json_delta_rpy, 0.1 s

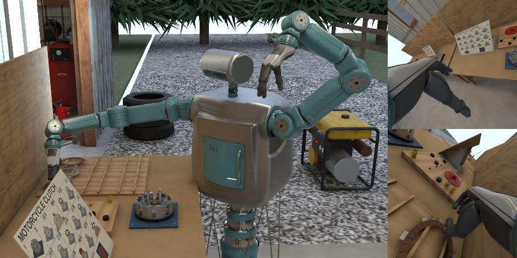R 580 -498 61, 6 6 -100, 72 69 8, 16, tips 17 25 106, 17 68 107, 7 43 74. L 325 306 496, 0 0 -100, -100 0 0, 96, tips 15 12 123, 21 -106 124, 4 -106 125. Base. Camera 1563 1000 776, -75 -60 -28, -63 78 0

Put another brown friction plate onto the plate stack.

{}
